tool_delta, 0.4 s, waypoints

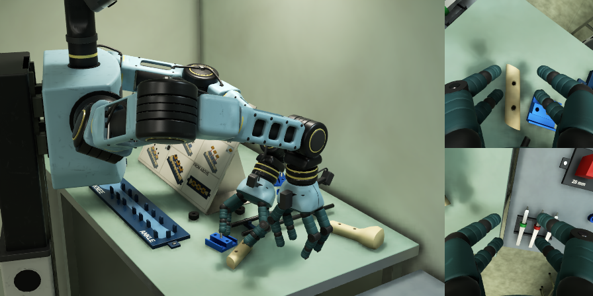R 145 653 1136, 0 100 0, 70 0 -71, 44, tips 19 -30 131, 19 30 131, -19 30 131, -19 -30 131. L 31 730 1307, -42 77 -48, -87 -21 44, 44, tips 19 30 131, 19 -30 131, -19 -30 131, -19 30 131. Base. Camera 795, 0 37 93, 100 0 0

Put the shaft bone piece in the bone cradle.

R500500500500500500499t500500499i500500500m500500500r500500500 L477488527501500500501t500500499i500500500m500500500r500500500 B500500500
